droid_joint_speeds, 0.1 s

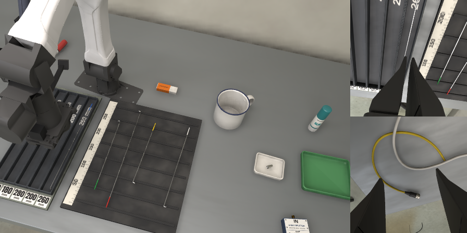R joints 0 27 72 83 88 1, 399 -294 117, -4 3 -100, 2 100 3, 75. L joints -4 -3 114 70 90 5, 270 312 93, -1 0 -100, -15 99 0, 7. Camera 576 665 735, -55 -16 -82, -37 93 7

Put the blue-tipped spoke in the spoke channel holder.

[0.00, 0.00, 0.00, 0.00, 0.00, 0.00, 0.00, 0.00, -0.03, -0.32, 0.37, 0.00, 0.01, 0.90]
